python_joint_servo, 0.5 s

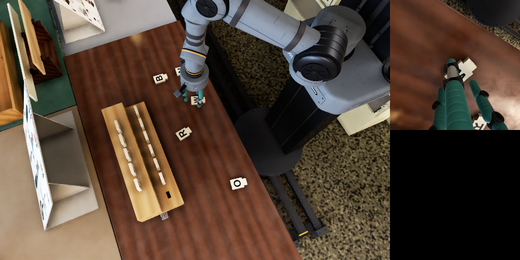R joints -31 76 68 110 -4 4 66, 422 -149 26, -1 0 -100, -95 33 1, 54. Torso joints 878. Base. Camera 634 344 1013, -15 -34 -93, -92 39 1
arm.servo_j([-0.541, 1.328, 1.179, 1.914, -0.072, 0.062, 1.156])
arm.gripper.move(0.054)
torso.move(0.878)
base.move(0.000, 0.000, 0.000)

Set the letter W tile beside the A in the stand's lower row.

arm.servo_j([-0.525, 1.314, 1.215, 1.912, -0.042, 0.013, 1.150])
arm.gripper.move(0.036)
